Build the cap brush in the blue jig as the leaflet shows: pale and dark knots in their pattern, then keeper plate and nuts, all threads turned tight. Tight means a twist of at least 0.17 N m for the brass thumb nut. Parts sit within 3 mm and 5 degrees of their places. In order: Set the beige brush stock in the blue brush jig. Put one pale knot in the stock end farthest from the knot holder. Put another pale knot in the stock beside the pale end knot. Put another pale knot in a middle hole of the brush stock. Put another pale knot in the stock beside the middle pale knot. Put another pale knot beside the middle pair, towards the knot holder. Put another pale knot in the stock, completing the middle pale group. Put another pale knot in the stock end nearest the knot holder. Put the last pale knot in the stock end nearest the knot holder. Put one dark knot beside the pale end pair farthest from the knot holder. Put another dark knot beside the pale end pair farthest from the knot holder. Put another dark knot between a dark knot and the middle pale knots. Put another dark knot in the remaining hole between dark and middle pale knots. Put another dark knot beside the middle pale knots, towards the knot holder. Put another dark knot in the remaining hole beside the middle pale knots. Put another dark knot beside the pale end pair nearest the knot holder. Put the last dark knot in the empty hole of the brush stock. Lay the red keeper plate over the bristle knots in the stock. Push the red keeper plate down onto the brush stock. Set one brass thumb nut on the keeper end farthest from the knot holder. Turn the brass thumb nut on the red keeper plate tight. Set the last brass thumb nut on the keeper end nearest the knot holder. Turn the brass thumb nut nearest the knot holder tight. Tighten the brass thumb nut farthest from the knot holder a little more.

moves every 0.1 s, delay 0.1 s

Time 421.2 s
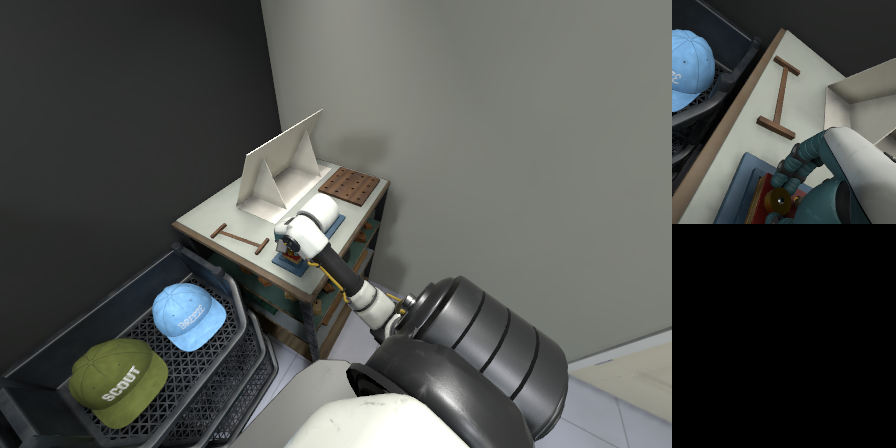C546 R470634358500600501411500546024t513527624i523566625m506566625r490543556l478542551e543627301 E454545

R499500498500457500500i500501500
R498499498500457500500t501499500r500498503l500498503
R499499498499465501500t502499500i501501500r500497504l501497505
R499499498499481501500r500499505l500499503
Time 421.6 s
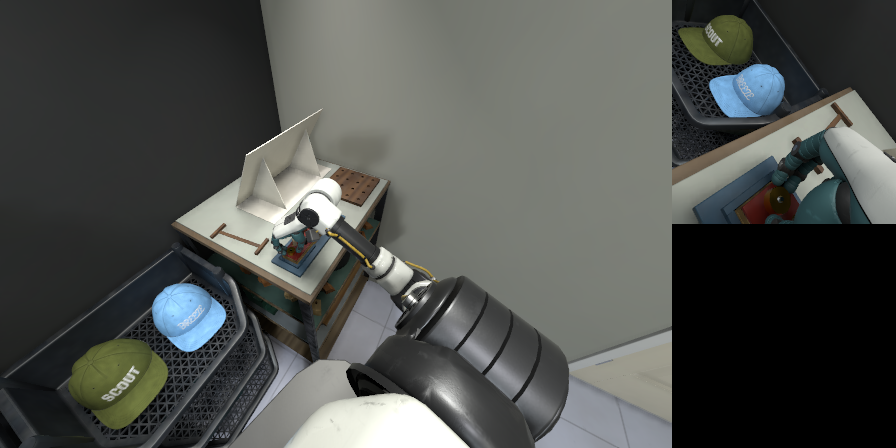C546 R470634357500600501400501492026t513526624i523567625m506567625r490541558l478540553e549617314 E454545

Rr500499503l501498503
Rt501500500m500501500l501499504
Rr500500502l501499504
Rt501504500i500496500m500495500r500500505l500500503
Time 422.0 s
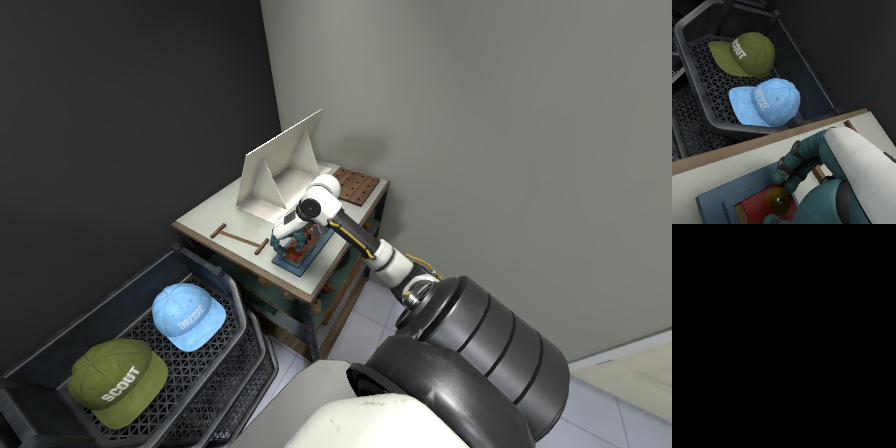C546 R470633357500600500401500486027t514526624i524568625m506568625r490540562l479539558e549616315 E454545

Rm500495500
R500500498500501500500i500496500m500495500l500500501
Rt500498500i500496500m500495500
Ri500496500m500495500
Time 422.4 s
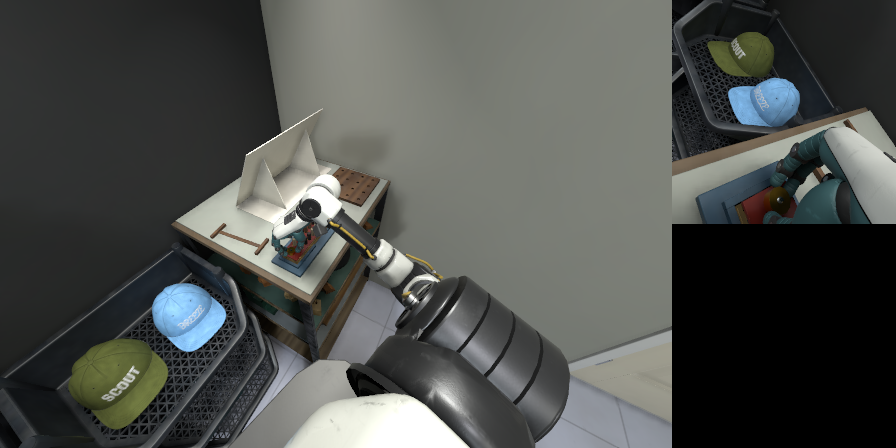C546 R470634357500600500401500487021t515528624i524564625m506563625r490540566l478539559e550616315 E454545

Ri500495500m500500499
R500500498500501500500t501507499i499498499m500497498r500500499
Rt502519495i498493497m499492496r500500497l501501498
R500500499t502523493i498491496m499489496
R499500499501501500500i498490496r500500497l501501497
